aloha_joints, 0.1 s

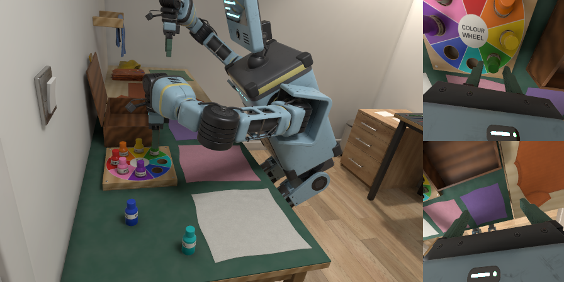R joints 160 44 -88 93 -61 114 -124, 468 -249 321, 0 0 -100, 0 -100 0, 110. L joints 128 34 -87 100 -85 95 -114, 525 145 77, 0 0 -100, 0 -100 0, 44. Torso joints 300. Base. Camera 547 1063 551, -21 -87 -44, -98 19 11
[2.239, 0.589, -1.519, 1.739, -1.491, 1.656, -1.982, 0.40, 2.794, 0.763, -1.541, 1.614, -1.061, 1.996, -2.170, 1.00, 0.300, 0.000, 0.000, 0.000]

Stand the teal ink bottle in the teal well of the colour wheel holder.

[2.280, 0.585, -1.490, 1.722, -1.450, 1.704, -1.988, 0.40, 2.794, 0.763, -1.541, 1.615, -1.060, 1.996, -2.170, 1.00, 0.300, 0.000, 0.000, 0.000]
